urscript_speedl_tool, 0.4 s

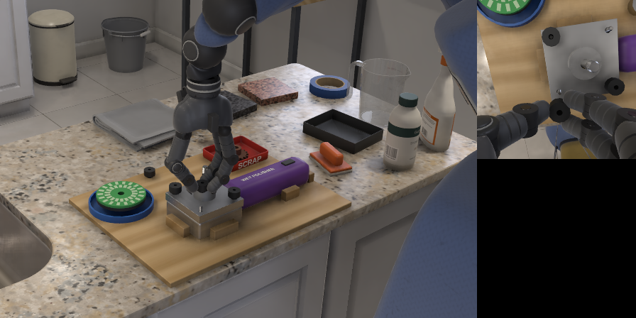R -39 733 1281, 0 100 -1, 88 1 47, 12, tips 0 -18 176, 15 17 178, -15 17 178. Base. Camera 1784, 2 47 88, 100 -4 0

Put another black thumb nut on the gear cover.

speedl(in_tool([0.012, 0.001, 0.031, -0.01, 0.02, 0.02]), a=5)
rq_move(255)
set_thumb([0.000, 0.000, 0.000])
set_index([0.000, 0.000, 0.000])
set_middle([0.000, 0.000, 0.000])
set_base([0.000, 0.000, 0.000])
